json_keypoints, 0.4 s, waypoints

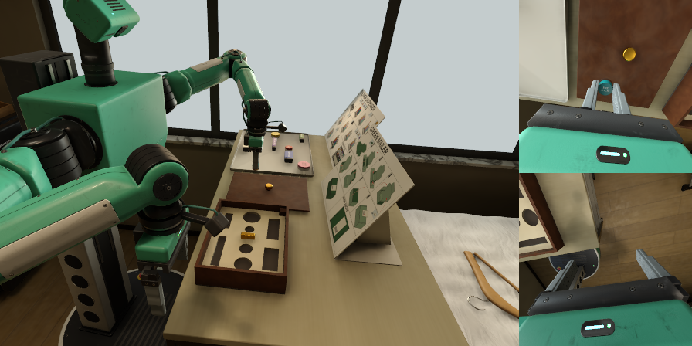R 405 -394 1033, 0 0 -100, 9 -100 0, 110. L 424 281 917, 1 1 -100, 10 -99 -1, 25. Base. Camera 608 -749 1469, -14 86 -49, 98 19 4
{"right": {"points": [404.6, -393.8, 1153.0, 399.2, -329.0, 1033.1, 411.0, -458.2, 1032.9]}, "left": {"points": [423.2, 279.5, 1036.6, 426.3, 258.3, 916.4, 421.7, 303.5, 916.8]}, "base": [0.0, 0.0, 0.000]}

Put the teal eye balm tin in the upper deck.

{"right": {"points": [404.6, -394.5, 1152.5, 399.2, -329.7, 1032.6, 411.0, -458.8, 1032.4]}, "left": {"points": [444.3, 136.6, 1046.0, 447.1, 117.6, 925.9, 443.2, 156.9, 926.1]}}
